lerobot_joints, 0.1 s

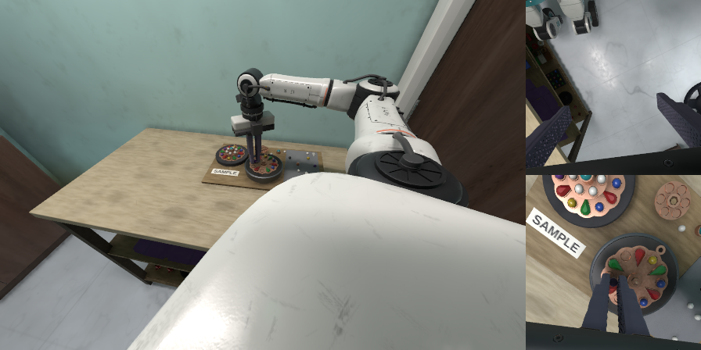R joints 85 86 -82 98 -90 93 52, 388 -509 85, -1 0 -100, -64 -77 1, 12. L joints -23 147 49 66 136 -115 23, 417 308 454, 0 0 -100, 0 100 0, 128. Torso joints 329. Base. Head -61 43. Camera 111 -72 483, 36 -64 -68, -87 -49 0
{"right_j1.pos": 84.5, "right_j2.pos": 85.9, "right_j3.pos": -82.3, "right_j4.pos": 97.6, "right_j5.pos": -90.2, "right_j6.pos": 92.7, "right_j7.pos": 51.7, "right_grip.pos": 9, "left_j1.pos": -23.0, "left_j2.pos": 146.6, "left_j3.pos": 48.9, "left_j4.pos": 66.3, "left_j5.pos": 136.1, "left_j6.pos": -115.0, "left_j7.pos": 23.1, "left_grip.pos": 100, "t1.pos": 328.7, "forward.pos": 0.0, "left.pos": 0.0, "turn_left.pos": 0.0, "pan.pos": -60.9, "tilt.pos": 42.9}

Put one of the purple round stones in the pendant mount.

{"right_j1.pos": 84.0, "right_j2.pos": 85.2, "right_j3.pos": -82.5, "right_j4.pos": 97.7, "right_j5.pos": -90.2, "right_j6.pos": 91.5, "right_j7.pos": 52.2, "right_grip.pos": 7, "left_j1.pos": -23.1, "left_j2.pos": 146.6, "left_j3.pos": 48.9, "left_j4.pos": 66.3, "left_j5.pos": 136.1, "left_j6.pos": -115.0, "left_j7.pos": 23.1, "left_grip.pos": 100, "t1.pos": 328.7, "forward.pos": -0.2, "left.pos": 0.0, "turn_left.pos": 0.0, "pan.pos": -60.9, "tilt.pos": 42.9}
